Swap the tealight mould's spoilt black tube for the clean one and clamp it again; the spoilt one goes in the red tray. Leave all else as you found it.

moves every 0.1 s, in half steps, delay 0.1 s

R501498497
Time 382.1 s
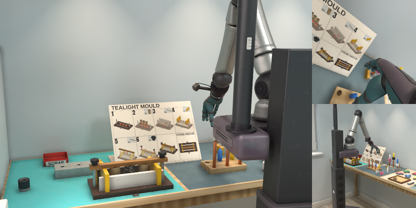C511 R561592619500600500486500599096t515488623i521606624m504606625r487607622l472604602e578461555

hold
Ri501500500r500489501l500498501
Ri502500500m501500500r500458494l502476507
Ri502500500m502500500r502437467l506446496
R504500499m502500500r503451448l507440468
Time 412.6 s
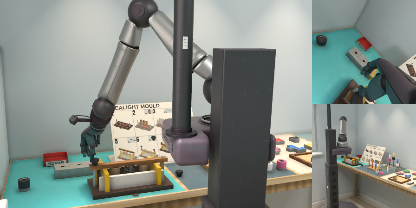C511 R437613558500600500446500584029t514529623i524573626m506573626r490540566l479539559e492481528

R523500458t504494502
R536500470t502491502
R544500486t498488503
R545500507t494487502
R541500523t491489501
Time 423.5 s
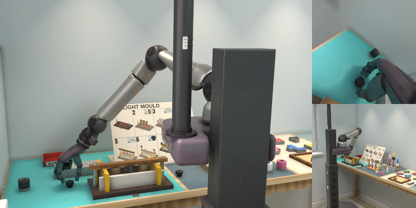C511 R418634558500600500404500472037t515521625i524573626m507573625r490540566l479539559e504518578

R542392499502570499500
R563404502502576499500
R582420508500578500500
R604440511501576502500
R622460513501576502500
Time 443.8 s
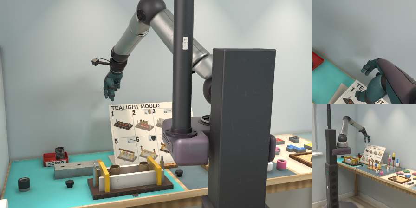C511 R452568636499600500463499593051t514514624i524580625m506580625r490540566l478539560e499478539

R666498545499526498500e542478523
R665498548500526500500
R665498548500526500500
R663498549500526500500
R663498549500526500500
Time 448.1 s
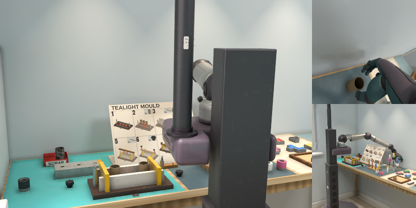C511 R589623698500600500550500587052t514514624i524580625m506580625r490540566l478539560e549534597

R499528496503500501500
Ri500495500m500495500
Rt500504500i500495500m500495500
Rt500503500i500495500m500495500
Rt500503500i500495500m500495500
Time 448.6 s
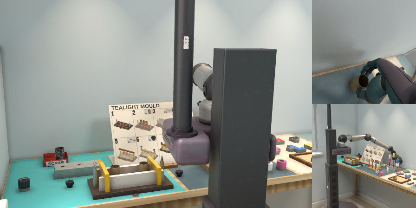C511 R589628698500600501550500587037t515521624i524572625m506572626r490540566l478539560e549538597

Rt500499500i500495500m500494500
Ri499500500m500499500
Rt500507499i499499500m500498499r500500499l501500499
Rt501514498i499496499m500497498r500500497l501501497
R501494497t501516497i500494499m500494498
R501478497500498500500i500493498r500500497l501500497
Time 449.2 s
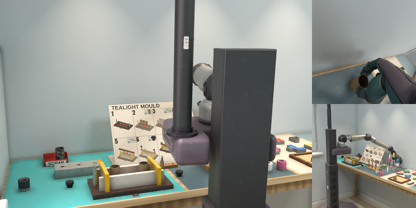C511 R589628698500600501550500587034t515521624i523570625m506570626r490540565l479539558e549538597

R499452498t501514497i499492498m500492497r500500497l501500498
R499420498500492500500l500500498
R499392496500488500500m500492498r500500497l500500498
R498370490500484500500
R491358480500482500500r500501497l500501498
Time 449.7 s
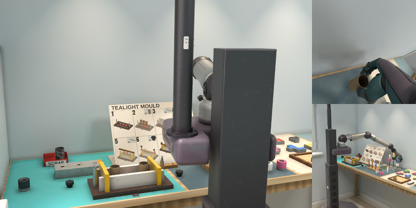C511 R589615698500600501546500589032t515522624i523570625m506570625r490540560l479539554e549524596

R476360458500480500500e485368461
R461372434500476500500e478358446
R444402406500476500500r500501498l500501498e474354431
R433432386498476501500e482360421
R421464373498478501500
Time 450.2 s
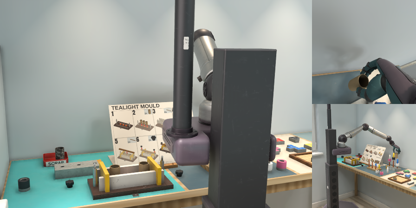C511 R584591689500600501533499594032t516522624i523570625m506570626r490541557l478541552e547500587

R417486368498480501500r499501499l500501500
R414500365498480501500
R412506366497480499500
R413508368499478498500
R409510369500478500500
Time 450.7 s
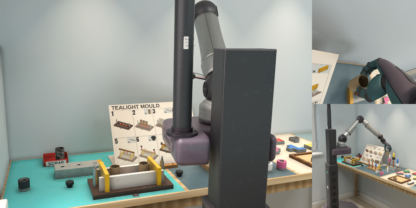C511 R567587662500600501519499598032t516522624i523570625m506570626r490542556l478542551e546477570

R410512371500476500500
R409514374498476501500
R407516374498476501500
R403518376498476501500
R401520377498476501500
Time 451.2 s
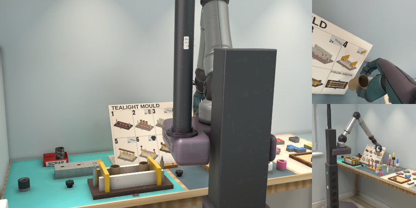C511 R549589636500600501503499600032t516522624i523570625m506570626r490542556l478542551e553466556

R402520378498476501500
R401518381500476500500
R399516382500478500500
R395514383501480502500
R394514386499482503500
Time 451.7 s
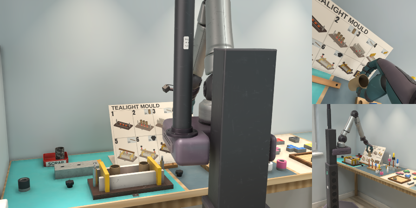C511 R528593611500600501486499599032t516522624i523570625m506570626r490542556l478542551e553462550

R393512388498486501500e448498487
R391512389498488501500
R387510390500490500500
R386510393500490500500
R385510395500490500500
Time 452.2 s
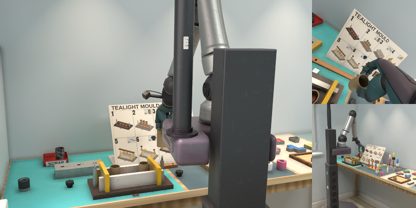C511 R506596587500600501476499597032t516522624i523570625m506570626r490542556l478542551e541462547

R385514397498492501500
R388526398498492501500
R395544406498492501500
R423570430
R455590459500494500500
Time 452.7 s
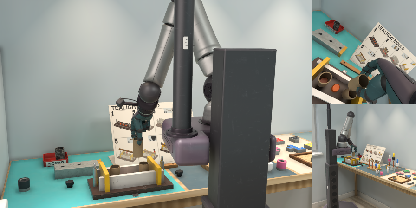C511 R482601566500600500470500595032t516522624i523570625m506570626r490542556l478542551e524467547

R483590483
R497576492
R501546497501500502500
hold
hold
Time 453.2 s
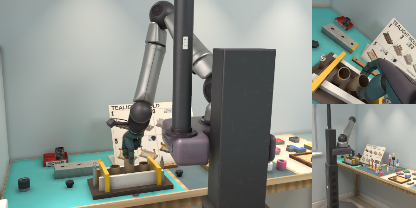C511 R476617561500600500467500594032t516522624i523570625m506570626r490542556l478542551e507482557

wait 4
R504500499
hold
hold
hold
R504506499
R506512500
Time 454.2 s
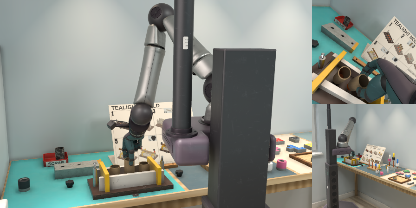C511 R476618561500600500468500595032t516522624i523570625m506570626r490542556l478542551e507483557

R504516500
R504516500
R502516499
R503516497
R501514497
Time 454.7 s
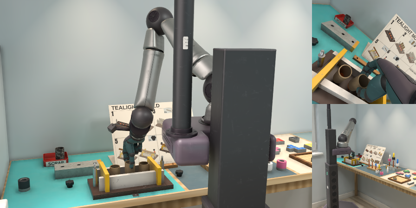C511 R477621561500600500468500595032t516522624i523570625m506570626r490542556l478542551e505486559

R501512497
R502508499
R502506499
hold
hold
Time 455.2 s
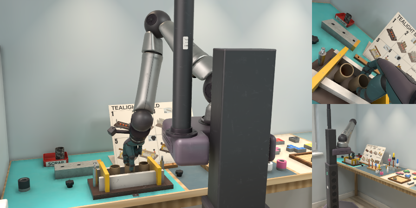C511 R477624561500600500467500595032t516522624i523570625m506570625r490542556l478542551e503489560

hold
Rt500507499i500496500m500496499
Rt499500500i500499500m500499500
Rt500498500i500502500m500502500
Rt500496500i500504500m500504500
Rt500495500i500506500m500508500r500499502l500499501
Ri500505500m500506500r501497503l501498505
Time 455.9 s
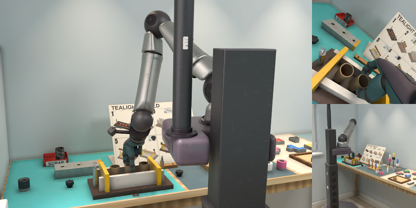C511 R477624561500600500468500595039t515518624i524573625m506573626r490542556l478542551e503489560

Rt500499500r500499506l500499503
Rr500499504l501499505
R501486497m500499500l501499504
R504464499r500500502
R512446515r500500502l500499502
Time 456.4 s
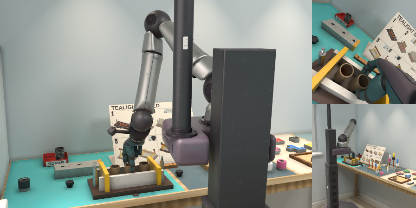C511 R477623561500600500468500595045t515516624i524577625m506577626r490540562l479540558e503489560

R528442547r500500502
R542454580t500503500i500499500m500498500r500500503
R554468606t500508499i500496500m500496499r500501501l501500499e584464520
R562486616t500503500i500498500m500498500r500500501l501500500e580480532
R564498621t500507499i500496499m500496499r500500499l501500499e577496540
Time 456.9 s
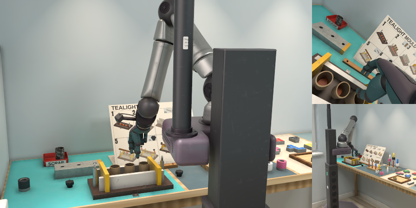C511 R483614575500600500468500595038t515521624i524574625m506574625r490540565l479539559e516478559

R563516618t500499500i500499500m500499500r500500501l500500501e566514552
R560538612
R552560594500498500500
R541582572m500501500
R527586545
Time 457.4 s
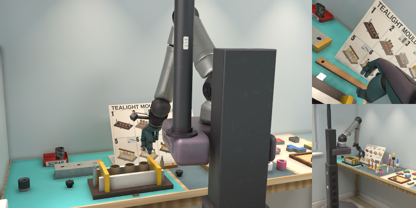C511 R494620598500600500467500594037t515521624i524573625m506573625r490540566l479539560e529482571

R515578522
R507556508
hold
hold
R502500499
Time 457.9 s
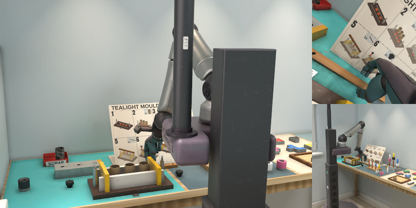C511 R497633602500600500467500594037t515521624i524573625m506573625r490540566l479539560e530496582

hold
hold
R501518502
R500534504500498500500
R500544504
R501540504502498499500
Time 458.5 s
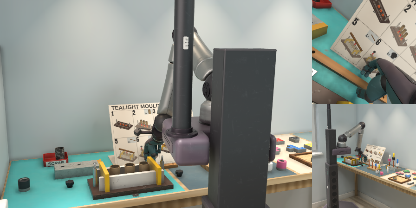C511 R496637603500600500466500594037t515521624i524573625m506573625r490540566l479539560e530499583

R503526501
hold
R501502497500500500500
Rt500504500i500495500m500495500
hold
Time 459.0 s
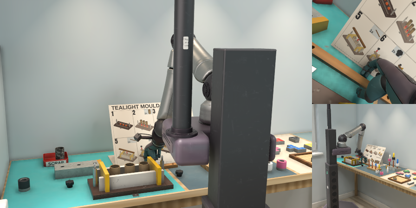C511 R496641603500600500466500594037t515521624i524573625m506573625r490540566l479539560e529504586

Ri500495500m500495500
Rt500503500i500495500m500495500
Rt500503500i500495500m500495500
Rt500503500i500495500m500495500
Rt500503500i500494500m500495500
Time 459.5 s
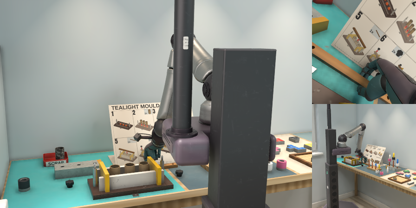C511 R496641603500600500466500594023t515526624i524565626m506565625r490540566l479539560e529504586

Rt500499500i500494500m499500500
Rt500501500i500499500m500499500
Rt501511498i499496498m500496498r500500499l500500499
Rt502521494i498492496m500491496r500500497l501500497
Rt502525492i498489496m499489495
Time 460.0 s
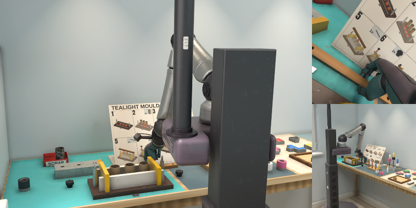C511 R496641603500600500466500594020t515527624i524562625m506562625r490540565l478539559e529504586

R502496499t502523492r500500497l501501497
R502480499t502523492i498488496m499488495r500500497l501500497
R502458499l500500498
R502430499i498487496r500500497l500500498
R501408497e514412452
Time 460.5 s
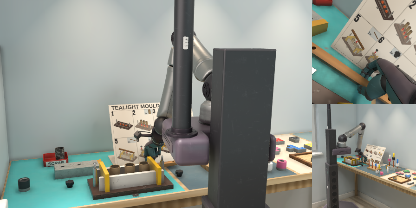C511 R496637603501600500466500594018t515529624i523562625m506562625r490540561l479539555e529502585

R498390490r500501497l500501498e514396433
R494382477e510390417
R485388452498502501500
R477402427499502503500r500501499l500501499
R469430405
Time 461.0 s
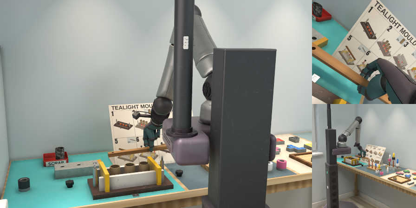C511 R495615599500600500466500594018t515528624i523562625m506562625r490541557l479540552e531481571

R466458389499502503500
R462480380m500489496r499501499l500501499
R461494378499502503500
R466502389
R470506402499500503500
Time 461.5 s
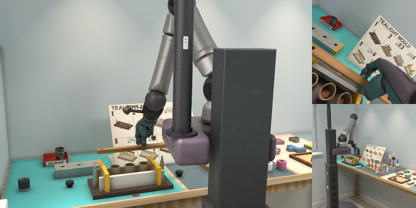C511 R487608576498600500467500595018t515529624i523562626m506562625r490542556l478542551e524472557

R477512427
R486516450
R494514472
hold
hold
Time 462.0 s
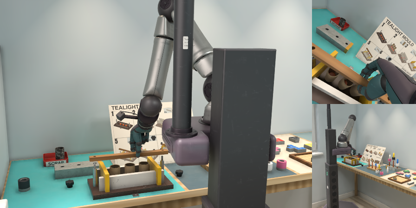C511 R483611564498600499467500595018t515529624i523562626m506562625r490542556l478542551e515475555

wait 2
R501502502
R501504502501498502500
R501508502
R503510501
R502510499
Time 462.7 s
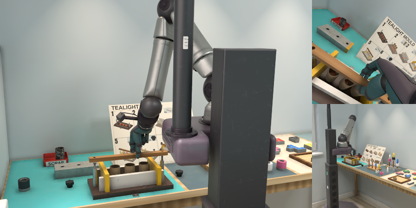C511 R483612564497600499467500594018t515529624i523562626m506562625r490542556l478542551e515476556

R502512499
R502512499t501523492r500501499
R502512499
hold
hold
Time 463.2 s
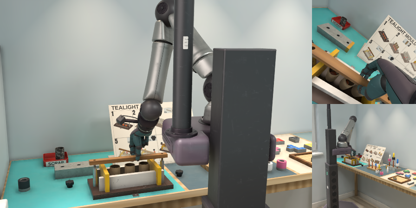C511 R483615564497600499466500594018t515529624i523562626m506562625r490543556l478542551e513479558

hold
hold
R503504497
R503510497
R504512499
R504510500
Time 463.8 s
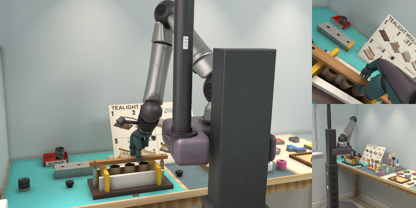C511 R483616564497600499467500594018t515529624i523562626m506562625r490543556l478542551e512481559

R503506501
R501504502
R498502501
R497504499
R498504494
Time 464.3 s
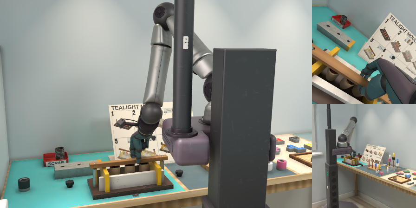C511 R483618564497600499466500594018t515528624i523561625m506561625r490543556l478542551e511482560

R500504494
R504500492
R507500495
R508500499
R507500502
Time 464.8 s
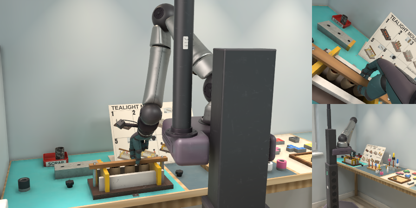C511 R483618564497600499467500594018t515528624i523562625m506562625r490543556l478542551e510483560

R504502500
R500504500
hold
hold
hold
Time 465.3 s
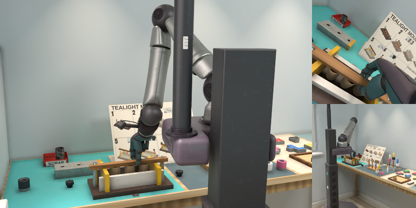C511 R483619564497600499467500594018t515528624i523561625m506561625r490543556l478542551e510484561

Rt501518495i499491498m500492497
Rt500506499i500497499m500497499
Rt500499500i500501500m500501500
Rt500497500i500503500m500503500
Rt500496500i500505500m500505500
Rt500495500i500508500m500508500r500498504l500498504
Rt500498500i500505500m500505500l500499503
Rt500501500r500498507l501498505
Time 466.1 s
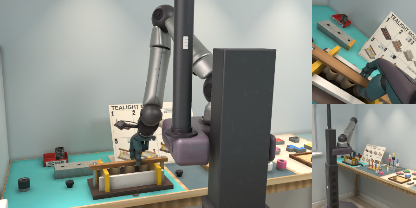C511 R483619564497600499467500594029t515523624i524567626m506567625r490542556l478541552e510484561

R501496497l501500503
R502476499t500501500r500500504l500500503
R506452500500496500500r500500502l500500502e540452475
R528432511500480500500r500500502
R556428526502464499500t500494500i500506500m500506500r500500502l501500501
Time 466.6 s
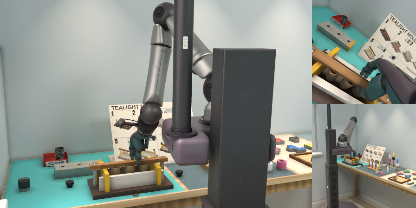C511 R483616564497600499466500594031t515524624i524570626m506570625r490541564l478540557e512481559

R586442543502452499500l501500501
R609462552502450499500t500496500
R618482555502450499500m500501500l500499501
R620496554501450497500
R617512553501448497500
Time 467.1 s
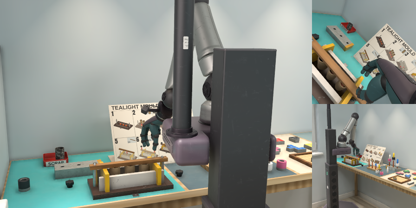C511 R499606573498600500440499580042t515519624i524576626m506576625r490541566l479540559e539469559

R613526552501446497500
R605552547500444500500e706578545
R594576542500440500500
R574596533503442501500
R551602524503448501500
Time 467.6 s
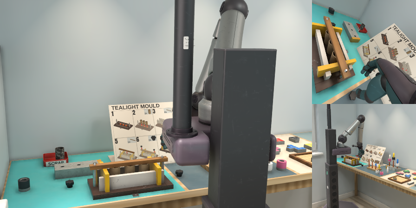C511 R520613583499600499414500551042t515518624i524576626m506575625r490540566l478539559e577479568

R528592513503460501500
R513576506502472499500
R503548503502482499500
R500524500502492499500
R499508498
